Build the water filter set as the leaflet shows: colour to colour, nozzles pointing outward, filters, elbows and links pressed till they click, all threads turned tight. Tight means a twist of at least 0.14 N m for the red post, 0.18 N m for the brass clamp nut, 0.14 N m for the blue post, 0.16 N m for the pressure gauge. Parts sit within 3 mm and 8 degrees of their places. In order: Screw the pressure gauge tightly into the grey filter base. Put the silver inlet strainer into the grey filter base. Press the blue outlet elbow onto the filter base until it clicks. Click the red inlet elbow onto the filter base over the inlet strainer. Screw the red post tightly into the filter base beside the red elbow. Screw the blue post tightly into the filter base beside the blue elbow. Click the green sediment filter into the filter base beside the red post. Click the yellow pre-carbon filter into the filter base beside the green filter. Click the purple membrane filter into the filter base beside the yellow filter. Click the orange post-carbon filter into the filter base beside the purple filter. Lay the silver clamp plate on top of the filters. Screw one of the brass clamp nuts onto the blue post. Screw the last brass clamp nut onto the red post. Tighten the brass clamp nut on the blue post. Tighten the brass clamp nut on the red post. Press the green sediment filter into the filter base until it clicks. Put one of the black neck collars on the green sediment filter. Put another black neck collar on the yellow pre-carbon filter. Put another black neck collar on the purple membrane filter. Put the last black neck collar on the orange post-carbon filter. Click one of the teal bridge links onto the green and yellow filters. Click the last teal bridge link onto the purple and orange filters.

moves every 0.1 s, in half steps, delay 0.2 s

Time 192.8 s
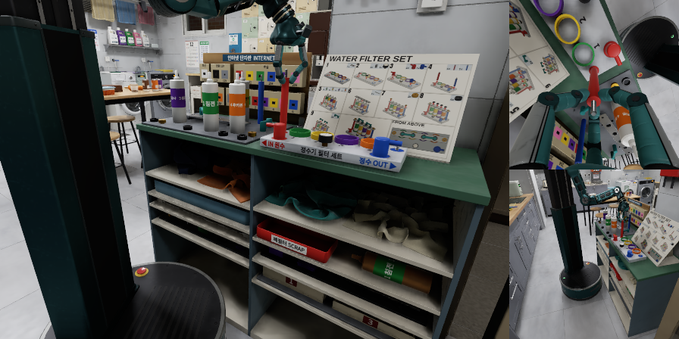C521 R523508466500600500401500517016t500483650i514508650m487508650e454463427

R502498499500624500500t500504498i495497497m506496497
R502498499498608501500t500499500i501500500m499500500
R502498499498526501500t500499500
R500500500501436502500t500499500m499500500
R497500499501386502500i499499499
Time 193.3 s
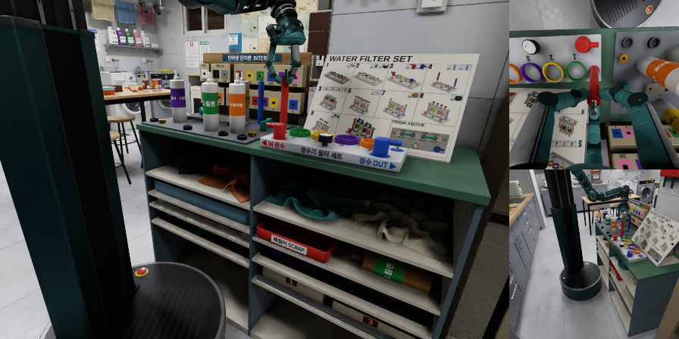C521 R523508466501600500461500592019t500482651i516509650m485508651e465456439

R497500497500376500500t500496502i503502502m499500502
R499500498499376498500t500501500i498499500m503498499
R499500498499384498500t500510496i487492494m514492492
R502500499501426497500t500519490i476486485m524486483
R502500499502480499500t500518490i476486483m525485481
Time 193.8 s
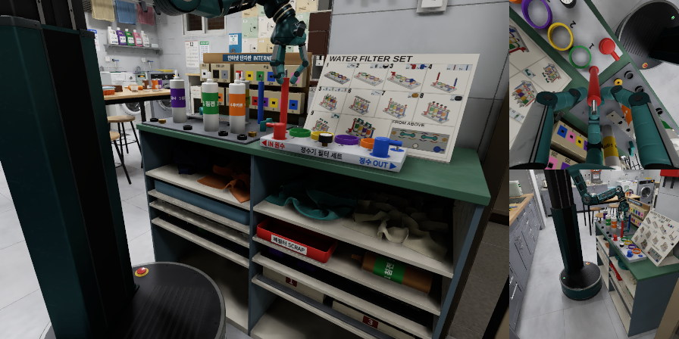C521 R523508466500600500401500517021t500480651i517510651m485509652e456462430

R500500500503544501500m525486482
R500500500501594502500i477487484
R500500500500620500500t500514493i480489487m522487485
R500500500500624500500t500511495i484491491m517490490
R500498500500624500500t500504498i494497497m506496497
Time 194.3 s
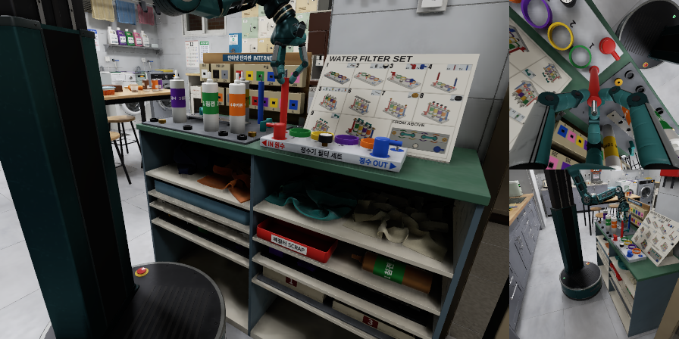C521 R523508466500600501407500538016t500484650i514508650m487508650e456462429

R500498500500608500500t500499500i501500500m499500500
R500500500498526501500t500499500
R500500500499434503500
R498500501500384500500
R497500499502376499500t500499501i499499500m501499500
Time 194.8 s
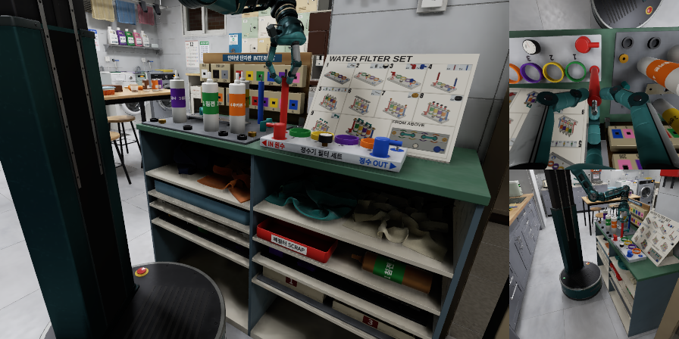C521 R523508466500600500450500587020t500482650i516509651m485509651e465456439

R499500498502376499500t500508497i488493494m512493494
R501500497499384498500t500517492i479488487m522487486
R504498499499426496500t500520490i477487485m525486483
R502498499501480497500
R502500499502544499500t500518490
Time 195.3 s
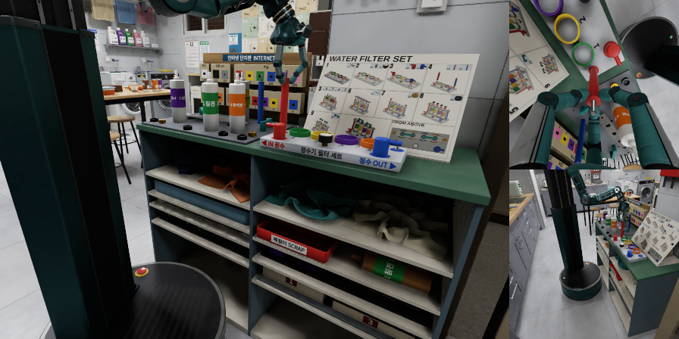C521 R523508466500600500400500500016t500483650i514508650m487508650e454463427

R502500499501596502500
R502500499501620502500t500513493i485491491m517490489
R502498499500624500500t500510495i489493493m513492492
R502498499500624500500t500503499i496497498m505497498
R502498499498608501500t500499500i499500500m499500500
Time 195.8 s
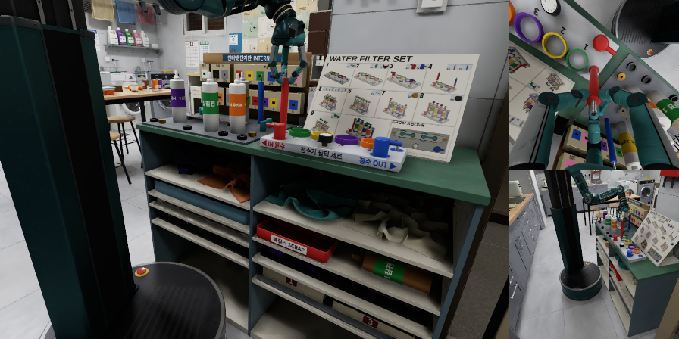C521 R523508466500600501418499558016t500483650i514508650m487508650e458461432

R501500497498526501500t500499500i501500500
R499500498500436500500t500499500m499500500
R497500499500386500500
R497500499500376500500t500499502i503502502m497502502
R499500498500376500500t500498501i502501501m499501501
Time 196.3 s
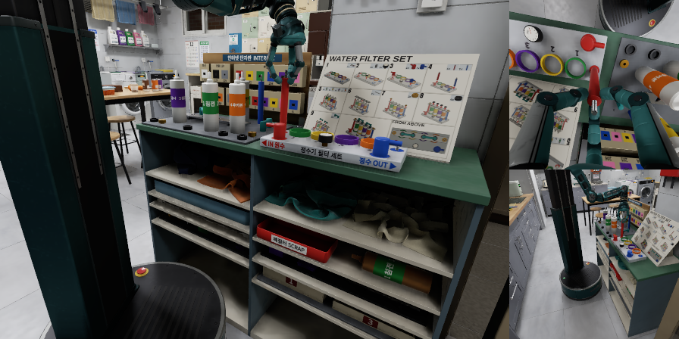C521 R523508466500600501433500574021t500481651i516509651m485509651e463458437

R502500499500384500500t500507497i491495496m510494495
R502500499501426497500t500517492i479488488m522487487
R502500499501480497500t500522489i474485483m527484481
R500500500500544500500t500519490
R500500500501594502500
